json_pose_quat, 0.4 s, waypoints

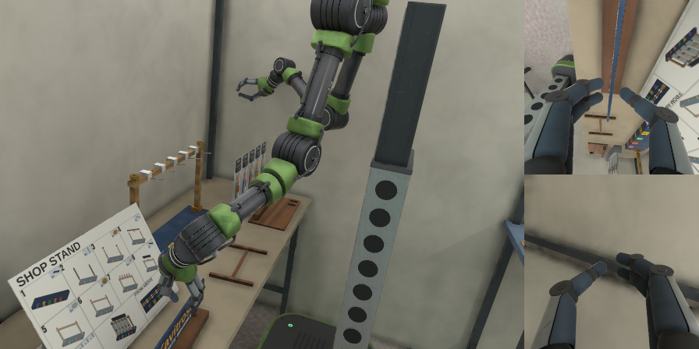R 602 -404 489, 94 15 -31, 25 33 91, 13, tips 0 -16 146, 12 15 147, -12 15 147. L 286 590 143, 0 -24 -97, 99 11 -3, 22, tips 0 20 145, 12 -19 147, -12 -19 146. Base. Camera -123 1290 794, 30 -88 -36, -93 -36 10
{"right": {"position": [0.602, -0.404, 0.489], "rotation": [0.442, 0.429, 0.686, 0.386], "gripper": 0.013, "thumb": [0.000, -0.016, 0.146], "index": [0.012, 0.015, 0.147], "middle": [-0.012, 0.015, 0.147]}, "left": {"position": [0.286, 0.590, 0.143], "rotation": [0.081, 0.660, 0.741, -0.089], "gripper": 0.022, "thumb": [0.000, 0.020, 0.145], "index": [0.012, -0.019, 0.147], "middle": [-0.012, -0.019, 0.146]}, "base": [0.000, 0.000, 0.000]}

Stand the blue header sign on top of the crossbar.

{"right": {"gripper": 0.014}, "left": {"position": [0.288, 0.592, 0.103], "rotation": [0.079, 0.663, 0.738, -0.094]}}
